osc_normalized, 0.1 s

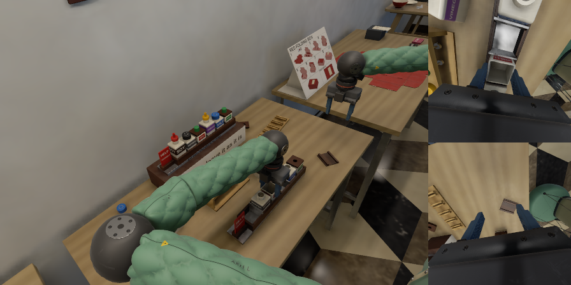R 644 -361 183, 0 0 -100, -98 -18 0, 70. L 615 51 72, 0 1 -100, -99 -17 0, 48. Camera 216 522 807, 64 -42 -64, -60 -79 -9

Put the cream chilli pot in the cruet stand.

[0.000, 0.000, 0.000, 0.000, 0.000, 0.000, -0.28, -0.001, 0.000, -0.010, 0.000, 0.000, 0.000, 0.27]
